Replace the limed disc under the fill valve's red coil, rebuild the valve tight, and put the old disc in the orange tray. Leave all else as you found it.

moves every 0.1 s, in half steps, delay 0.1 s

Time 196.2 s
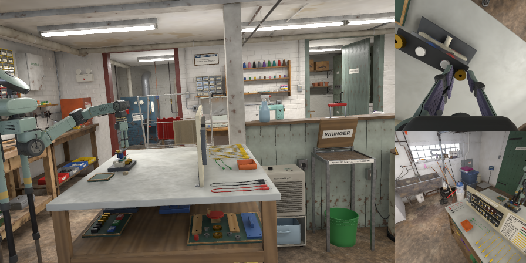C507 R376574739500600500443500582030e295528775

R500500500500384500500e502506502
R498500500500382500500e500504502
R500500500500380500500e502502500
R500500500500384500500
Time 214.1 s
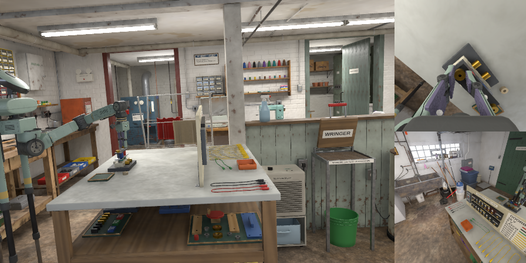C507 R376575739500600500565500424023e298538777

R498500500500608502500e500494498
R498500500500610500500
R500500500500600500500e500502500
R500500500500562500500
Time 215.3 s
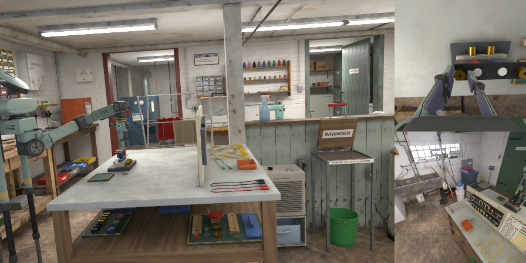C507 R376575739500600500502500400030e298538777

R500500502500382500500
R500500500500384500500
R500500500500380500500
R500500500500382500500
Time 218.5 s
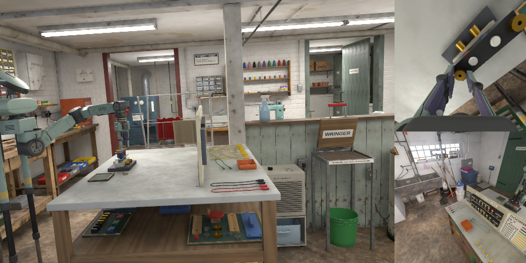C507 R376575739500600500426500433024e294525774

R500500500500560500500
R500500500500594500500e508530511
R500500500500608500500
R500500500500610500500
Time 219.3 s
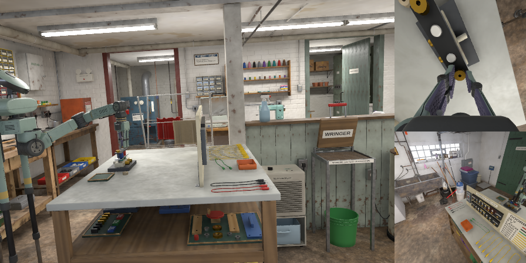C507 R376575739500600500418500557023e296534777

R502500500500612500500
R502500498500612500500
R502500498500612500500e502498498
R500500498500612500500
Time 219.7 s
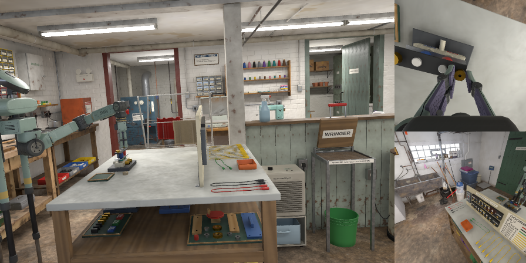C507 R376575740500600500487500599023e298538777

R500500498500610500500
R500500498500614500500e502500500
R500500498500612500500e498490498
R500500498500614500500
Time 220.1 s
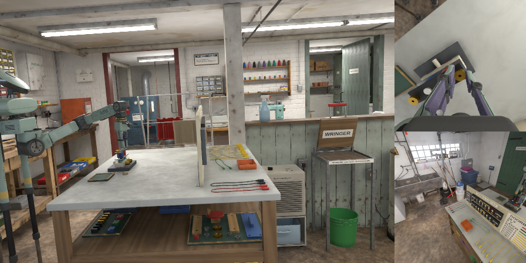C507 R376575740500600500564500577023e298539777

R500500498500610500500e504506499
R498500498500614500500e498492498
R498500498500612500500
R498500498500610500500
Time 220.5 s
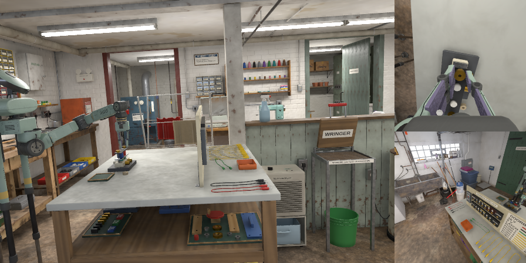C507 R377575740500600500600500504023e298538777

R498500498500610500500e500498500
R498500498500610500500e498488498
R498500500500602500500
R500500500500588502500
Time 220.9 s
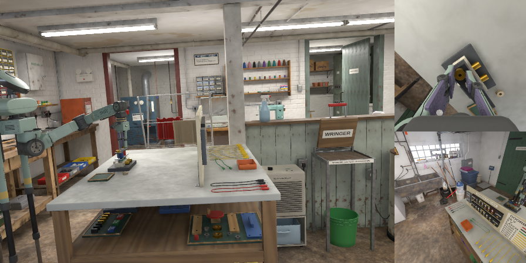C507 R376575739500600500573500432023e298538777

R500500500500564500500
R500500500500544500500
R502500500500530500500e500496498
R502500500500522500500
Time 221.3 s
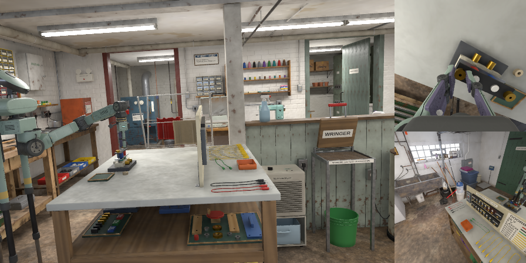C507 R376575739499600500540500408023e299540777

Re498490498
hold
hold
hold
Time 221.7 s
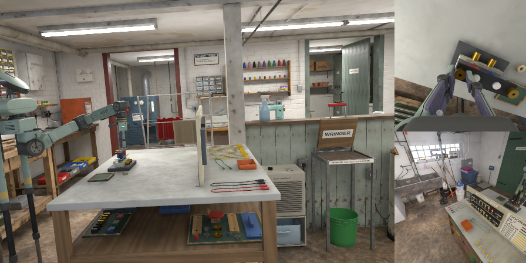C507 R376575739499600500534500406023e298538777

R502500500500504500513
hold
hold
hold
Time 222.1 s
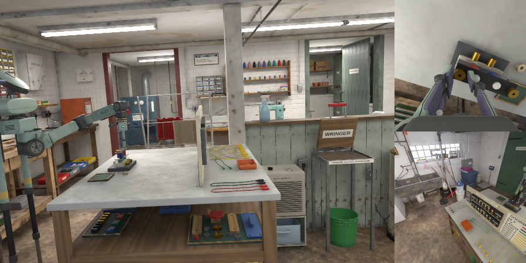C507 R376575739499600500533500405035e298538777

hold
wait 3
R500488500
R500474500
R500466498500492498500
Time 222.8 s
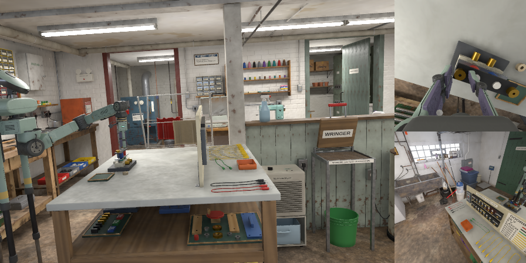C507 R376574739499600500532500405036e298538777

R499468496500480500500
R499472492500452500500
R500476486500422500500
R499482480500402500500
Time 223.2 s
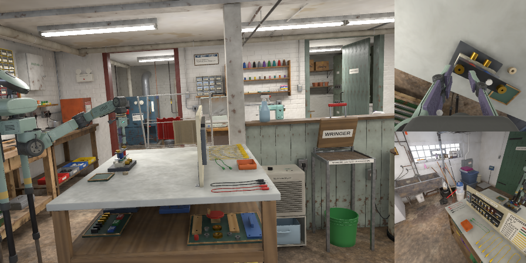C507 R376567738500600500549500413036e298533775

R498488474500390500500
R499494466500386500500
R499496460500386500500
R498498454500386500500
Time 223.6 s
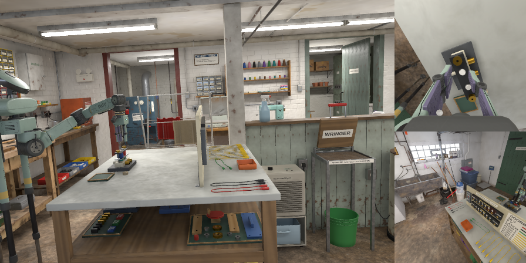C507 R376565733500600500596500472036e298527772

R497500452500386500500e507482481
R499500452500386500500e512490482
R498500454500386500500e516502486
R498498454500386500500e518506485
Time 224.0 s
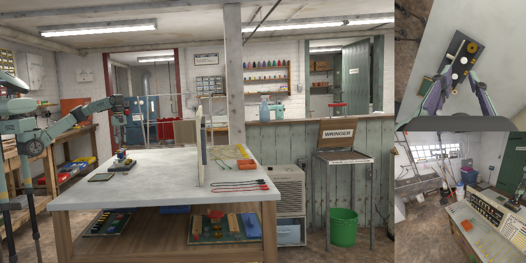C507 R376564723500600500585500553036e300523767

R498500454500388500500e516504484
R498500454500386500500e518506483
R498502456500386500500e518506483
R499504464500388498500e518510487
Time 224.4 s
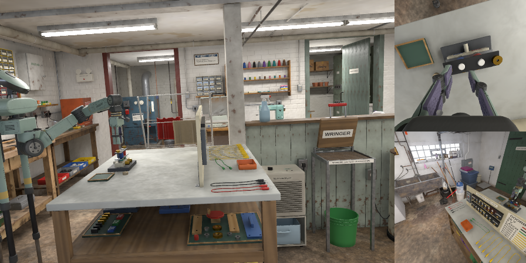C507 R375564713500600500515500599036e304524763

R500508470500390498500e511502488
R499514478498408500500e505500493
R500520486500434500500e508514501
R499524492500464500500e511522505
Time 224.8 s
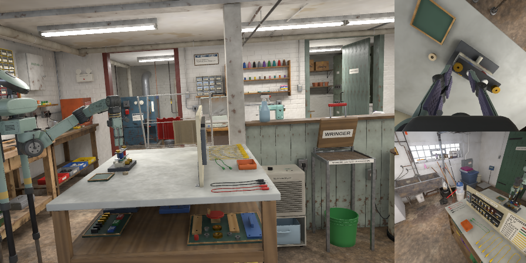C507 R375566706500600500443500582036e306524761

R499524494
R500514498
R500504500500500500500
hold
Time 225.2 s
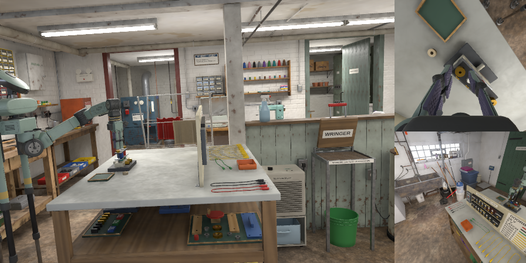C507 R375570705500600500430500572036e308528762

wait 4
R500508500
R500518500
R500522500
R500520500
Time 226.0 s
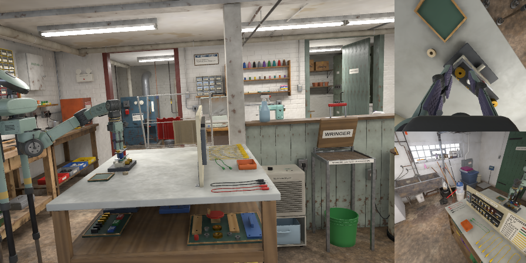C507 R375572705500600500430500572036e308528762

R500512502
hold
R500500500
hold
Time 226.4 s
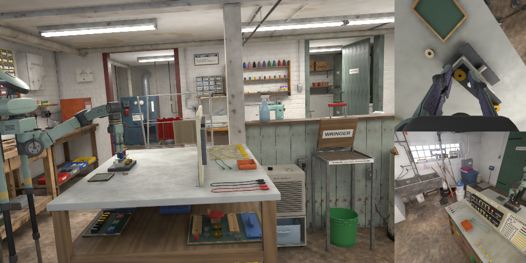C507 R375575705500600500430500572036e308529763

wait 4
R502500500500502500478
R502500500500506500500
R500500500500514500500
R500500500500528500500
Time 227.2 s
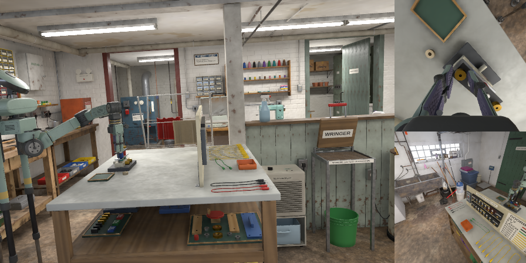C507 R375575705500600500433500574029e308530763

R500500500500560500500
R502500500500590500500
R502500500500606500500
R502500498498612500500
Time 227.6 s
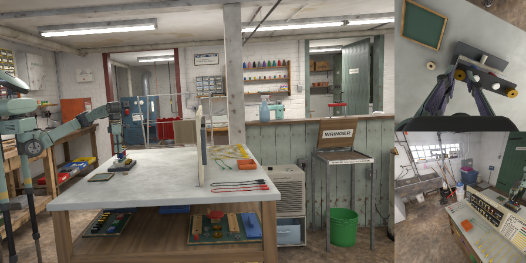C507 R375575705500600500476500597023e309532763

R500500498498610500500
R500500498500610500500
R500500498500612500500e504510501
R500500498500612500500e500500500
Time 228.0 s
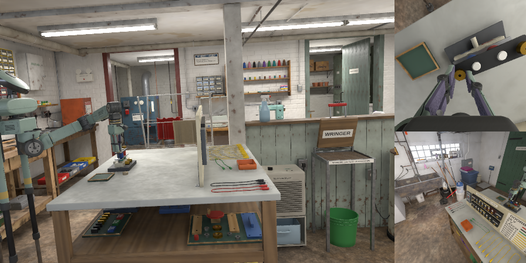C507 R375575705500600500554500584023e311537764

R500500500498612500500
R498500500500612500500e502510502
R500500502500612500500e498494500
R500500502500612500500
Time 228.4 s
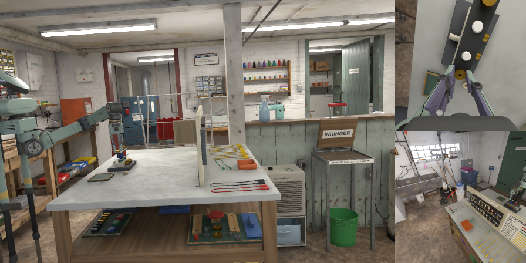C507 R375575705500600500598500518023e311539764

R500500502500610500500e502504500
R500500502500612500500e498492498
R500500502502612500500
R502500502502610500500
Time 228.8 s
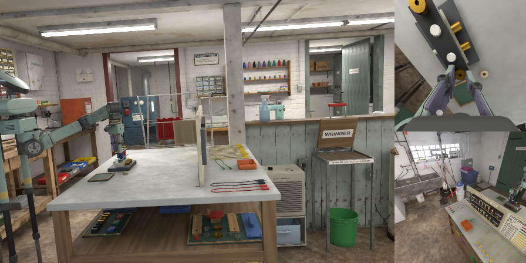C507 R375575705500600499581500442023e311538764

R502500502500602500500e500494498
R502500502500586500500e496484499
R502500502500566498500
R502500502500546498500
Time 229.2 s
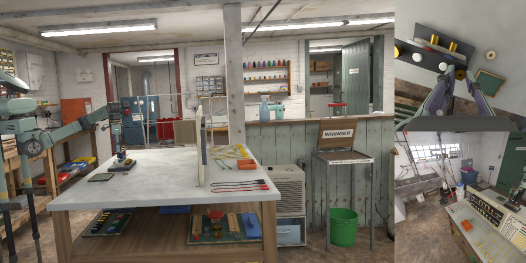C507 R375575705499600500527500404023e311537764

R502500500500530500500
R502500500500522500500
hold
hold
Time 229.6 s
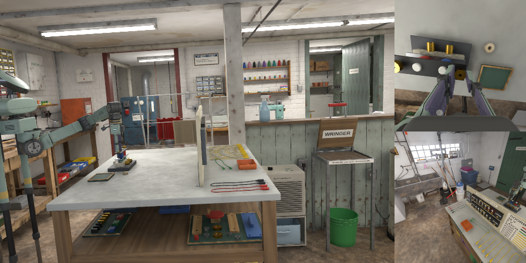C507 R375575705499600500509500400023e311538764

hold
R502500500500504500513
hold
hold
hold
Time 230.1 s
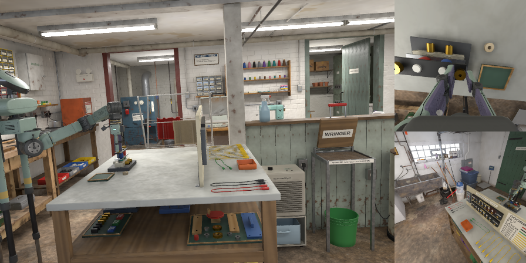C507 R375575705499600500508500400028e312538764

hold
hold
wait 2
R500488500500500498509
R500472500
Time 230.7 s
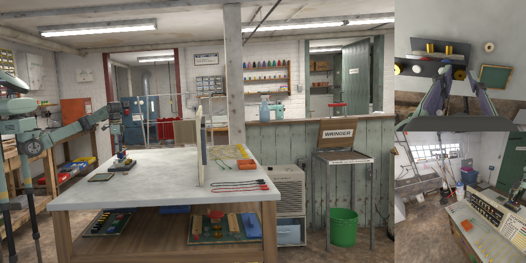C507 R375575705499600500507500400036e312538764

R503458494500498500500
R509458481500492500500
R523476459502486500500
R534500441502484500500
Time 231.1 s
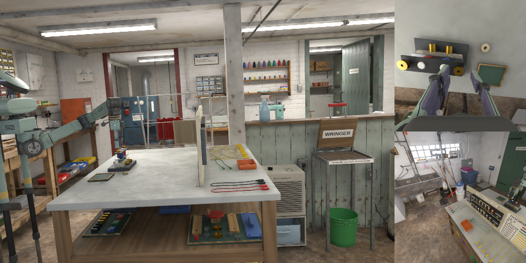C507 R376567703500600499509499400045e312535760

R544516423500482500500
R547526417500480500500
R540536426500480500500
R532548441500480498500
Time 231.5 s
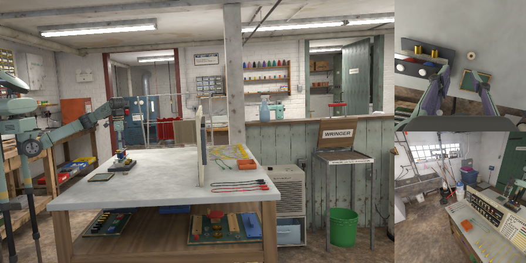C507 R385569688499600500523500403045e321534746

R518568469500480498500
R507588489500480498500
R502598500500482498500
R500592502500486498500
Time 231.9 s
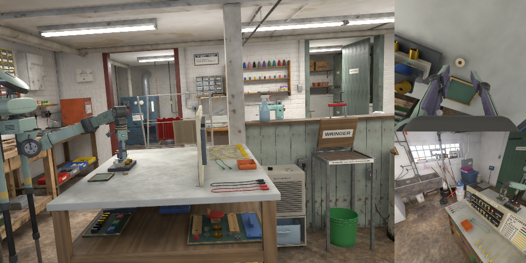C507 R389583680499600501537501407045e325540740

R500566500498492498500
R500540498498496500500
R500518500
hold
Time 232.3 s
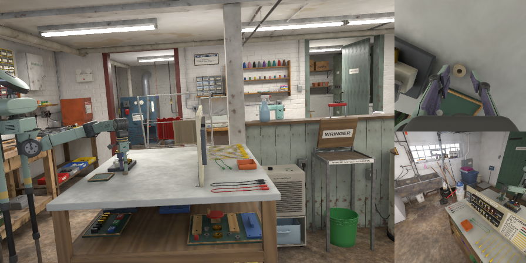C507 R389599680500600500544500410045e326547743

hold
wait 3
R500508502
R500516502
R500520502
